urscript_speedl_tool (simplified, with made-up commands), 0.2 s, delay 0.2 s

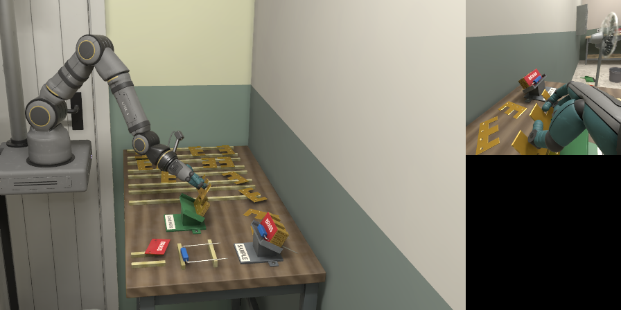R -57 662 1486, 77 61 19, 26 -3 -97, 10, tips 14 23 91, 15 54 91, 5 38 53. Base. Camera 1626, 1 36 93, 100 -3 0

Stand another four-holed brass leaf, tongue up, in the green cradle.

speedl(in_tool([-0.001, 0.003, -0.001, -0.02, 0.01, 0.01]), a=5)
rq_move(255)
set_thumb([0.000, 0.000, 0.000])
set_index([0.000, 0.000, 0.000])
set_middle([0.000, 0.000, 0.000])
set_base([0.000, 0.000, 0.00])
